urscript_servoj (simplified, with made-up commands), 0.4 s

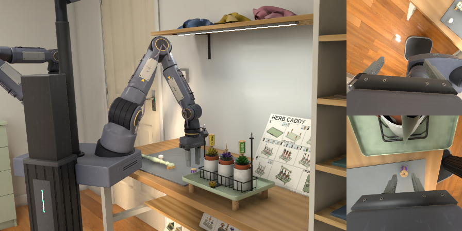R joints -7 41 -70 128 59 31 17, 248 -416 82, 0 1 -100, -88 48 0, 40. L joints -34 -27 -18 126 -27 87 22, 221 270 338, 0 0 -100, 0 -100 0, 110. Torso joints 554. Base. Camera -1239 -980 564, 90 39 -17, 39 -92 -4
right: servoj([-0.1274, 0.7232, -1.2288, 2.2304, 1.0324, 0.5444, 0.2897])
right: rq_move(163)
left: servoj([-0.5990, -0.4755, -0.3090, 2.2068, -0.4713, 1.5207, 0.3859])
left: rq_move(0)
set_torso([0.554])
set_base([0.000, 0.000, 0.0000])

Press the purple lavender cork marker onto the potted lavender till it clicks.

right: servoj([0.0866, 0.7709, -0.9808, 2.2071, 1.2296, 0.4035, 0.1114])
set_base([0.000, 0.000, 0.0001])
